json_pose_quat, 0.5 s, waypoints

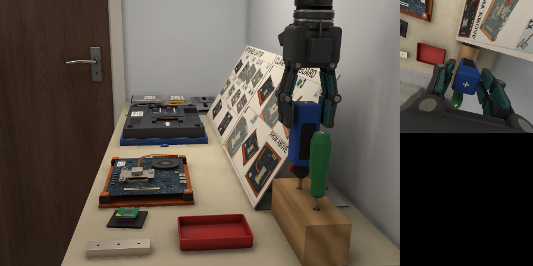R 890 29 204, -1 0 -100, 95 31 -1, 56. Base. Camera 874 -703 365, -22 94 -26, 97 22 0
{"arm": {"position": [0.890, 0.029, 0.204], "rotation": [0.003, -0.588, -0.809, 0.004], "gripper": 0.056}, "base": [0.000, 0.000, 0.000]}

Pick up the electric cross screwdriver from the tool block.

{"arm": {"position": [0.890, 0.029, 0.185], "rotation": [0.000, -0.585, -0.811, 0.000]}, "base": [0.001, 0.000, 0.000]}
